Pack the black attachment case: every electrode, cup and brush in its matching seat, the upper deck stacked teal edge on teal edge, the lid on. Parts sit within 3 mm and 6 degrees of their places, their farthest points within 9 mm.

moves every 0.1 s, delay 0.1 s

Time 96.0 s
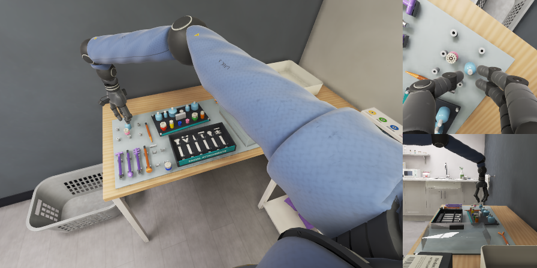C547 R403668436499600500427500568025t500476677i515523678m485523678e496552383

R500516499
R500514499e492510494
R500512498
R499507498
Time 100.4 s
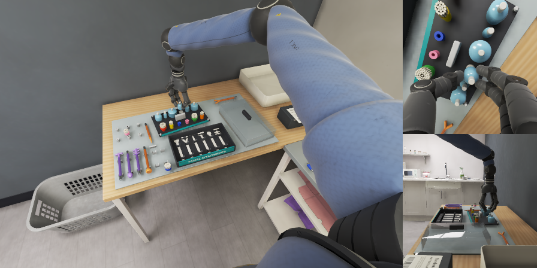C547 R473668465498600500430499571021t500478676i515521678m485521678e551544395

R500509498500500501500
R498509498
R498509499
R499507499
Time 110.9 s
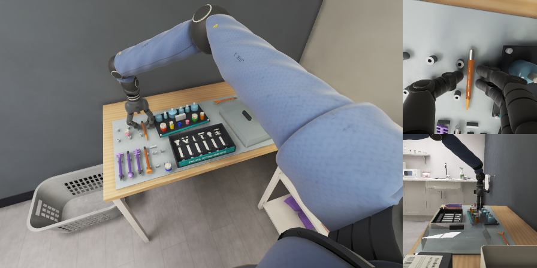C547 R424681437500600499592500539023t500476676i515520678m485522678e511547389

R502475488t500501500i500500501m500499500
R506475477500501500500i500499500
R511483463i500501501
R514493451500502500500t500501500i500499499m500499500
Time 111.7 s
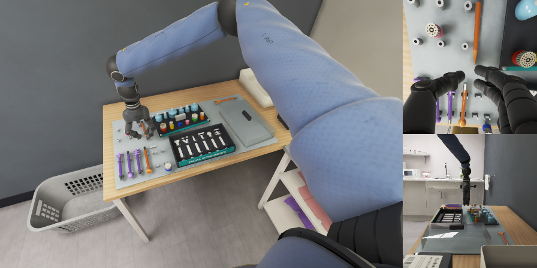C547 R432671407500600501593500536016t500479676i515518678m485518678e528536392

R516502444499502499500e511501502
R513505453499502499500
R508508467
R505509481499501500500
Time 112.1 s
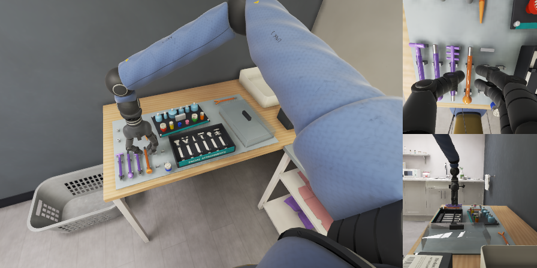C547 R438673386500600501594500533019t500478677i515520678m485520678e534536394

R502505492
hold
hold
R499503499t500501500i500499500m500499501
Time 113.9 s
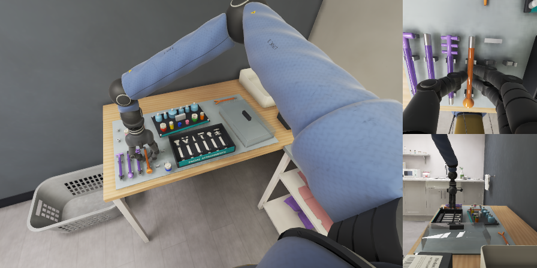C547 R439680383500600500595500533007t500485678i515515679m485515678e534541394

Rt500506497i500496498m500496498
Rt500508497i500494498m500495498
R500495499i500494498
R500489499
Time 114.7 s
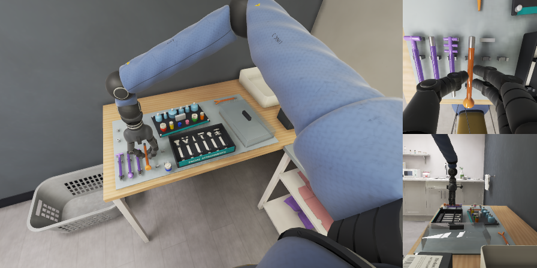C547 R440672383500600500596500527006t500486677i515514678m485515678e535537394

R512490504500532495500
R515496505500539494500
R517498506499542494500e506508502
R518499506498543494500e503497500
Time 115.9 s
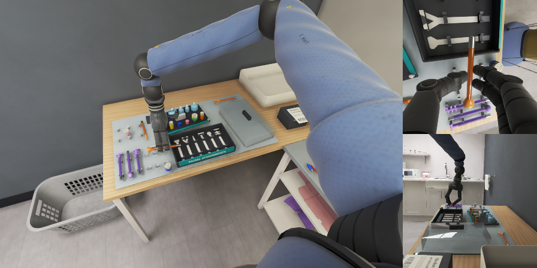C547 R461668391503597476510476403006t500486677i515514678m485515678e556539395

R520499506494543501500
R520499505494543501500e560525493
R519499505495543502500e561524489
R519499504495543504500e565524486
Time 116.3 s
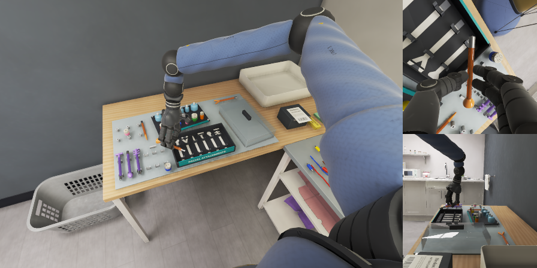C547 R468667394485595472453468418006t500486677i515514678m485515678e579549394

R519499504496542505500e564521482
R517500504497538504500e555520481
R513502503498530504500
R508506501499520503500
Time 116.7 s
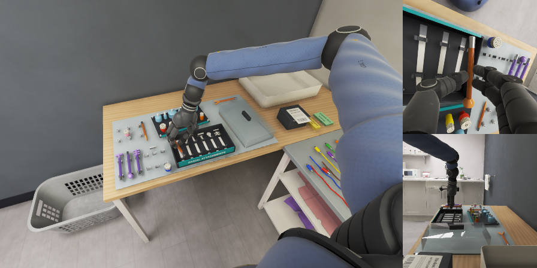C547 R475669396466592481418461458006t500486677i515514678m485515678e603559387

R504506500500511502500
R501503499
R500500499500501500500
hold
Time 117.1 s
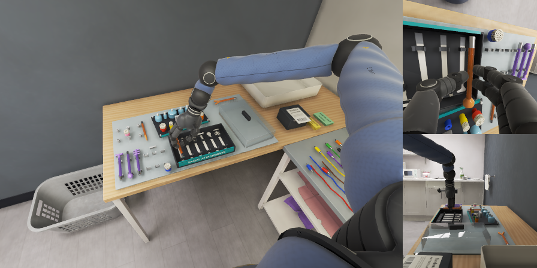C547 R476671397462591486414459470006t500486677i515514678m485515678e611563383

hold
R501502499501501500500
R501506499
R500510499
R499511499
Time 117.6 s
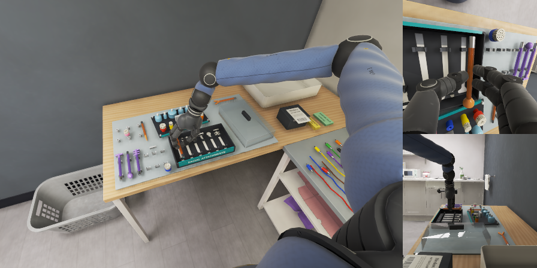C547 R477672397462591487413459471006t500486677i515514678m485515678e612564383

R499511499
R500509498
R500507498
R500506499
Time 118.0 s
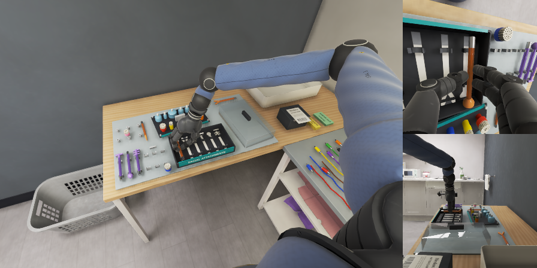C547 R477677397462591486413459471006t500486677i515514678m485515678e611566383

R500504499
hold
hold
R499499499
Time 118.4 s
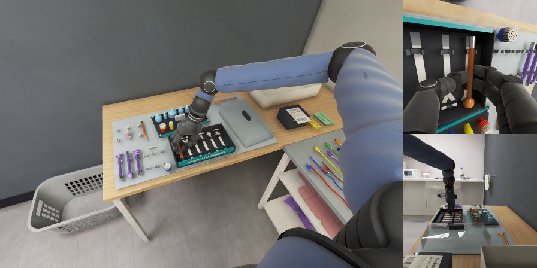C547 R477680397462591486413459471006t500486677i515514678m485515678e611568383

hold
hold
Rt500505498i500495498m500496499
Rt500502499i500498499m500499499
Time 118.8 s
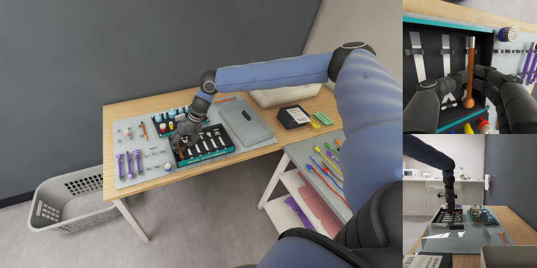C547 R477680397462591486413459471006t500486677i515514678m485515678e611568383

Rt500499500i500501500m500501500
Rt500498500i500502500m500502500
Rt500496500i500503500m500503500
Rt500497500
Rt500497500i500502500m500501500
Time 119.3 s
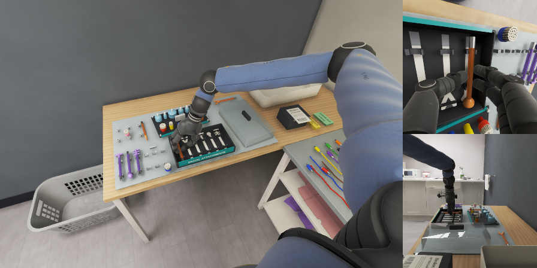C547 R477680397462591487413459471011t500484676i515517678m485517678e611568383

Rt500497501m500499500
R500498499t500497501m500499500
R500493499t500497501e501497500
R500487499t500497501e502492500
R499478499e505488499
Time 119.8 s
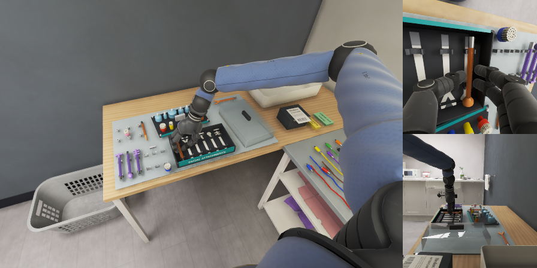C547 R477678397462591487413459471014t500481677i515518678m485517678e611567383

R497472498
R491477495501500499500
R482486492501500497500m500501500
R469494486502500494500t500500499
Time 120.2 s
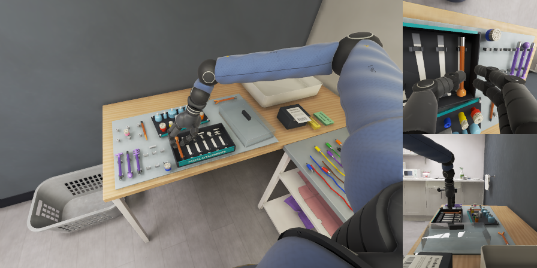C547 R475669396462592488413460471015t500480677i515518678m485517678e611562384

R458497483503500492500e445495520
R449499478503500491500e433494521
R445498476503500490500e424493519
R445498476504499490500e419492516
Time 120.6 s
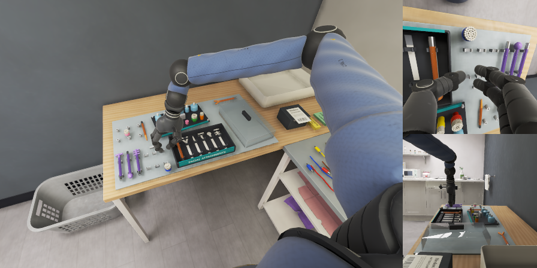C547 R457669389472596490409471470015t500480676i515518678m485518678e590560391

R446498477504499491500e417491511
R453506479503500491500
R458509483503500493500
R470515486502500494500
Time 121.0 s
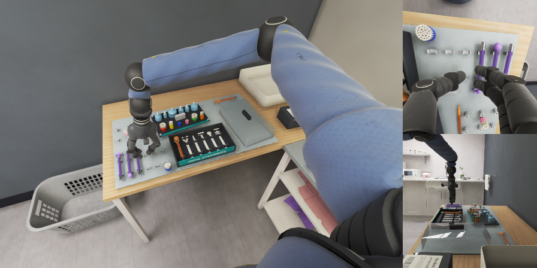C547 R439668381484599494407483468015t500480676i515518678m485518678e557556396

R481512491
R491506495501500499500
hold
hold
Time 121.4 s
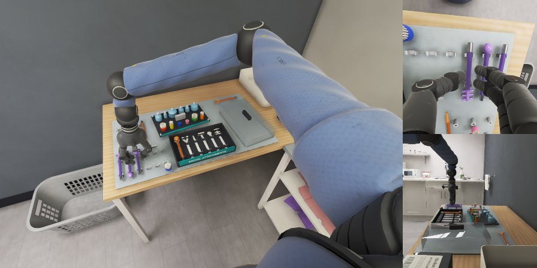C547 R430674377490599496406489468015t500480676i515518678m485518678e542558395

R500499499
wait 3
R500500499
hold
hold
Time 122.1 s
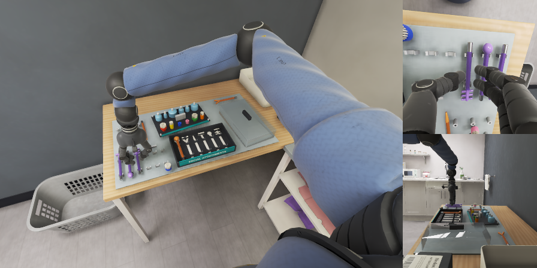C547 R430674378490599496406489467015t500480676i515518678m485518678e542559396

hold
R499503499t500499500i500501499m500501500
R499508499i500501499
R500511499i500501500
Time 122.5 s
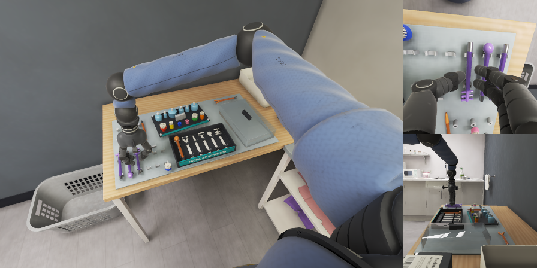C547 R430675378490599496406489467016t500480676i515518678m485518678e542559396

R500509499
R500506499
R500504499
Re497499500
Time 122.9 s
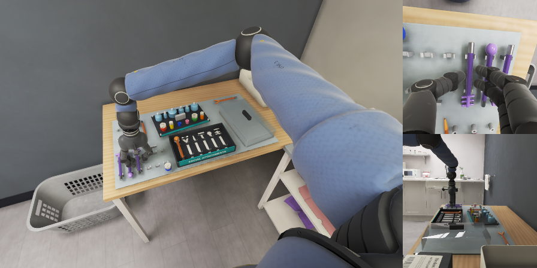C547 R430679377490599496406489467017t500479676i515519678m485519678e542562395

hold
hold
hold
Rt500504500i500495500m500495500
hold
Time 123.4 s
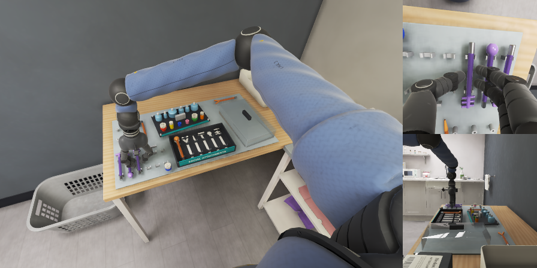C547 R430680378490599496406489467017t500479676i515519678m485519678e541562395

Ri500495500
Rt500504500i500495500m500495500
Rt500504500i500495500m500495500
Rt500499500i500499500m500499500
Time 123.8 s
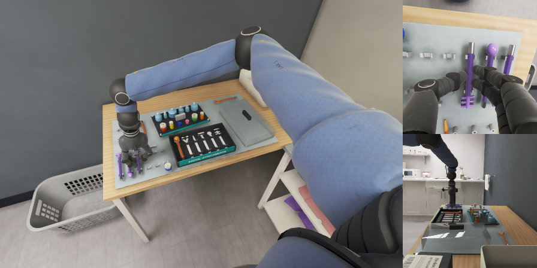C547 R430680378490599496406489467008t500484676i515514678m485514678e541562395

Rt500502499i500498499m500498499
Rt500505498i500496498m500496498
R499496499t500507498i500495498
R499491499t500507497i500495498m500495498
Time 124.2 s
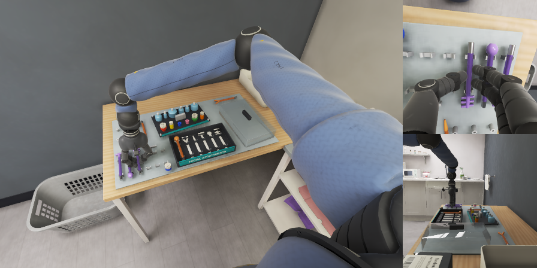C547 R430680378490599496406489467007t500483676i515513678m485513678e541562395

R501486500
R505484501500500501500i500494498m500494498
R513486503499500503500
R524492507497500507500e546501502
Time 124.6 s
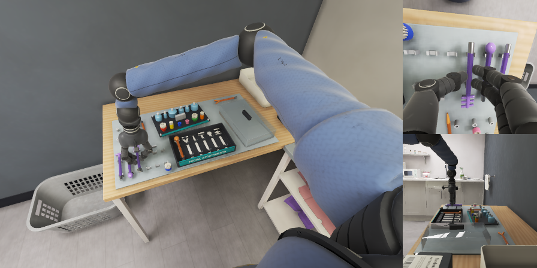C547 R432674378488599496406488468006t500484676i515513678m485513678e544559396

R533497511496500509500
R538499513496499511500
R533501511496499510500
R523503508497500507500
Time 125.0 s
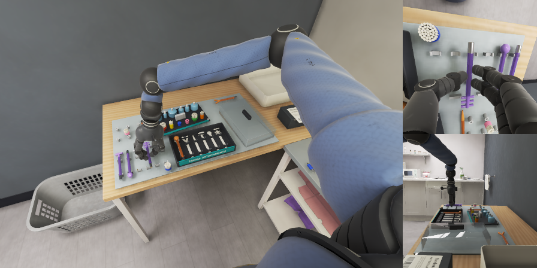C547 R443673382478597492408476468006t500484676i515513678m485513678e567560395

R511503503
R503501500500500501500
hold
hold
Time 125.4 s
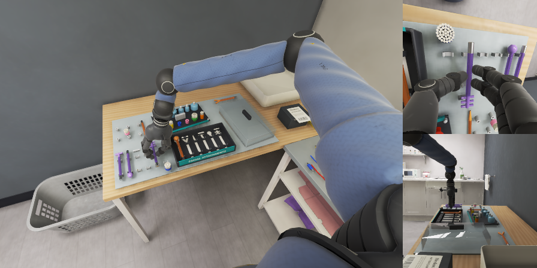C547 R449674385471595489410469468006t500484676i515512678m485513678e578564393

R500502499
R500505500500500501500
R500507499
R500507499
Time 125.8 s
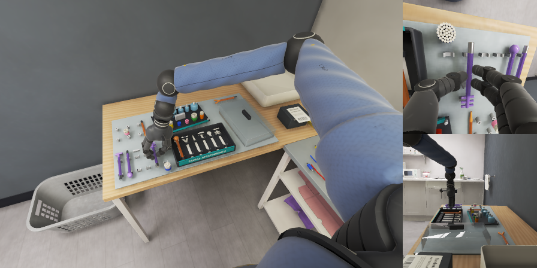C547 R449675385471595489410469468006t500484676i515512678m485513678e579565393

R499506499
R499505499
R500503498
R500502498
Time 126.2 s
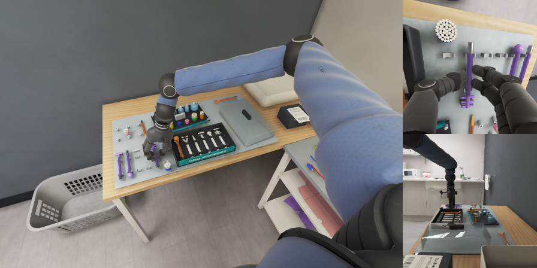C547 R449679385470595489410469468006t500484676i515513678m485513678e579567393

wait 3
Rt500503499i500497499m500497499
Rt500499500i500499500m500499500
Rt500498500i500502500m500502500
Rt500497500i500503500m500503500
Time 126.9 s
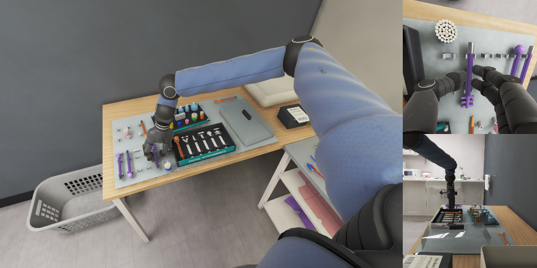C547 R449679385470595489410468468008t500483676i515513678m485513678e579567393

hold
Ri500502500m500502500
Rt500501500
Rt500501500i500502500m500502500
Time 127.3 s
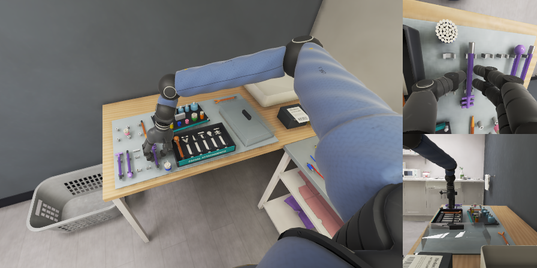C547 R449679385470595489410469468013t500481676i515516678m485516678e579567393

R499495499
R500488499t500499500
R499482499501501499500
R499479499502501497500
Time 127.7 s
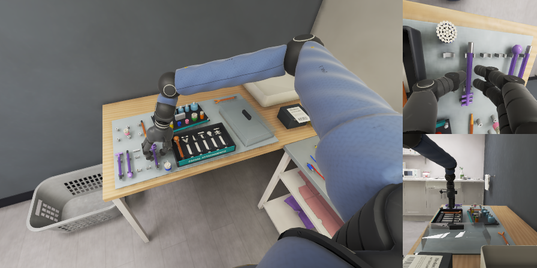C547 R449676385470595490410469468014t500481676i515517678m485517678e579566393

R497483498503500491500
R495490497505500483500e446483508
R493496497507500478500
R493498498508500475500
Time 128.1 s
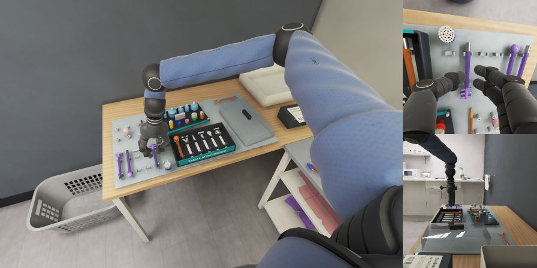C547 R448670385486599495407485468015t500481676i515518678m485517678e568559395

R495498498509500475500
R496500497508500477500e418481493
R496503497507500481500e428480490
R497504498505500487500e447481490
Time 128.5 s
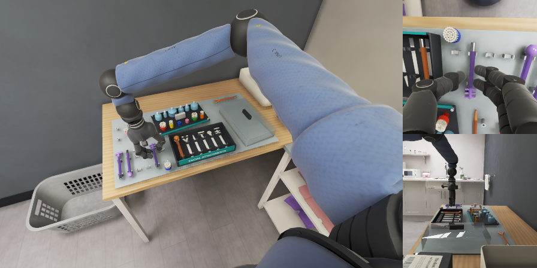C547 R448672384518598505407518468015t500481676i515518678m485518678e537552395

R499504498503500493500e472491494
hold
hold
R500500499
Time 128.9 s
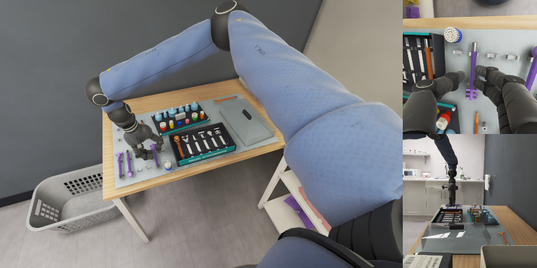C547 R448672384526596509409527469015t500481676i515518678m485518678e523546392

hold
hold
hold
R499499498
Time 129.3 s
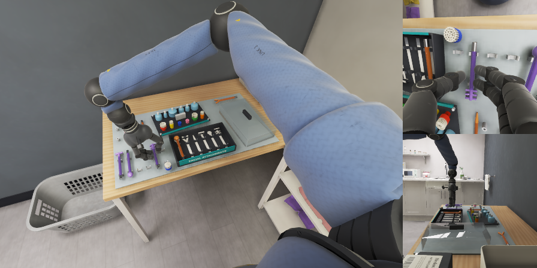C547 R448673384526596509409527469015t500481676i515518678m485518678e523546392

hold
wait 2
R499500498501500496500t500499501i500502500m500502500e482494495
R498502498502500493500e469487491
R497504498503500493500t500499500e465489489
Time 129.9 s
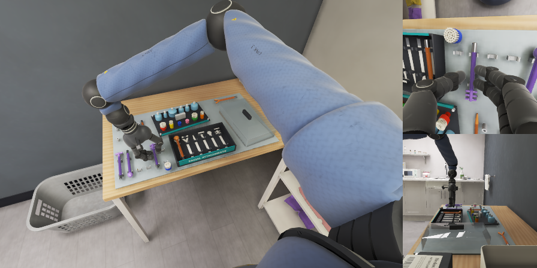C547 R447673384529595510410531469016t500480677i515518678m485518678e520545392

R498506498502500495500e473495491
R500508498501499497500e483496494
R500508499e489497496
R500507499e492498497
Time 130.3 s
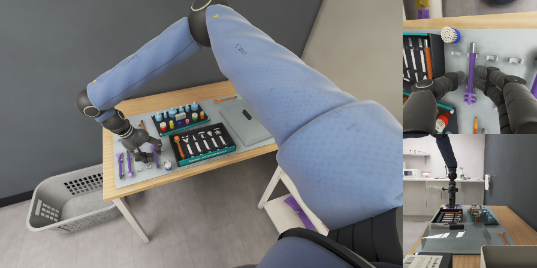C547 R448677384535593512412537469018t500479676i515519678m485519678e509541388

R500505499e493495497
R499504498e491494496
R499502499e491495496
Re496496498
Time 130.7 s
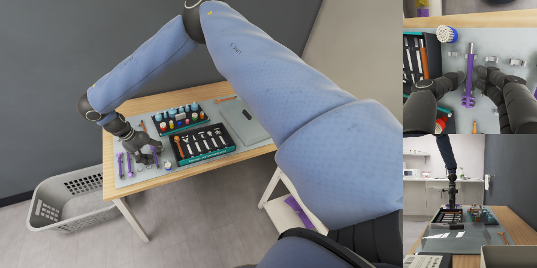C547 R448679384535593512413537469018t500479676i515519678m485519678e506539387

hold
hold
hold
Rt500504500i500495500m500495500
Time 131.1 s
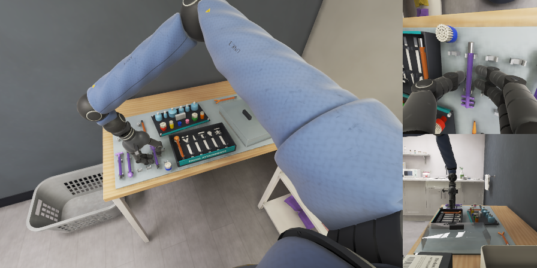C547 R448680384535593512412537469017t500479676i515519678m485519678e505537386

Rt500505500i500494500
Rm500494500
Rt500502500i500494500m500494500
Rt500499500i500494500m500494500
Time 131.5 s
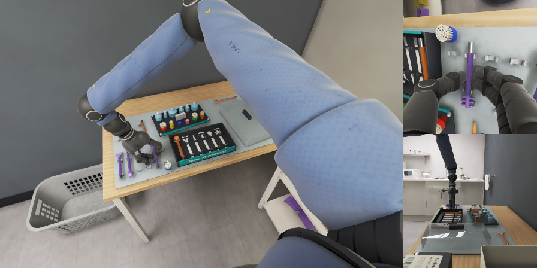C547 R448680384535593512412537469009t500483677i515514678m485514678e505537386

Rt500501499i500499499m500499499
Rt500505498i500498498m500498498
Rt500509497i500497498m500497498
R500497498i500496498m500496498
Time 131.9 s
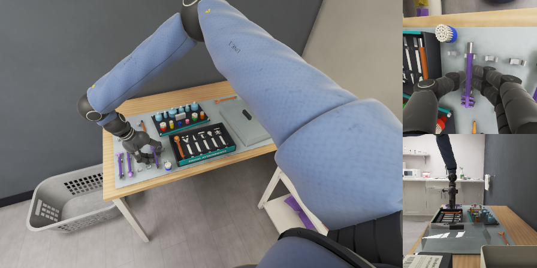C547 R448680384535593512412537469008t500482677i515513678m485513678e505537386

R500492498i500495498m500495498e496489497
R500486499e491476493
R502475500e490460489
R506468501e499459491
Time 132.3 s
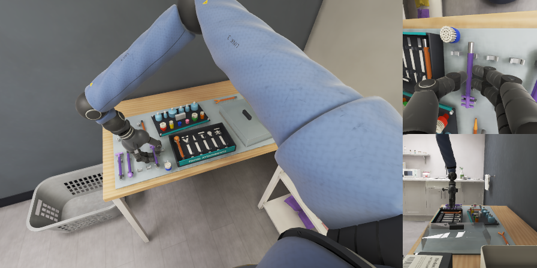C547 R448676384535593512412537469006t500484676i515513678m485513678e503532385

R517470505e515470499
R530480509e530483507
R542491515e539490511
R549497517e548500515
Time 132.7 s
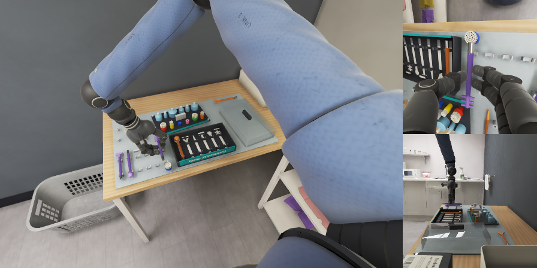C547 R455666387535593512412537469006t500484676i515513678m485513678e509518384

R553498518500501500500
R556498518
R557498518500500500500
R557498518499500500500e555496506
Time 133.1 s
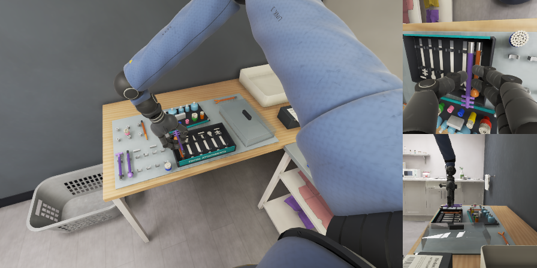C547 R476666394534593512412536470006t500484676i515513678m485513678e530517389

R557499519e553494503
R556498519500500500500e553495501
R556498518500500501500e555496499
R556499518e557501498
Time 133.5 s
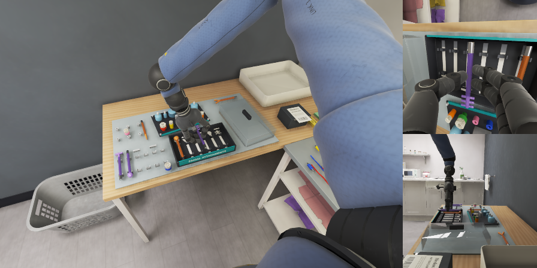C547 R500666402533594511412535469006t500484676i515513678m485513678e553514390

R552502517e559518500
R545507514e552523500
R532511510e533519500
R519511506e516511500
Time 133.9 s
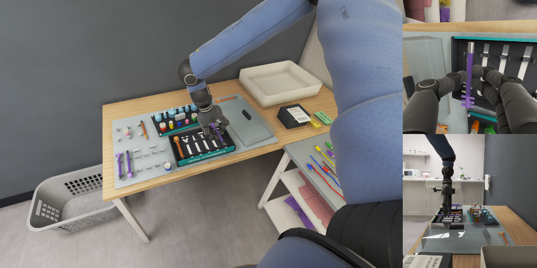C547 R523668410532594510411534469006t500484676i515513678m485513678e577518390

R508506502e507505500
hold
hold
hold
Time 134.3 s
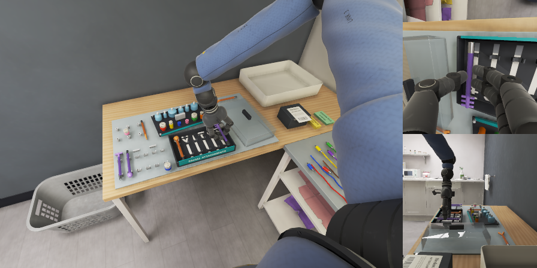C547 R527671412533594511411534469006t500484676i515513678m485513678e581520389

R499502499e504509502
R499506500e506516503
R500508500501500500500e507519503
R499509499e508517502
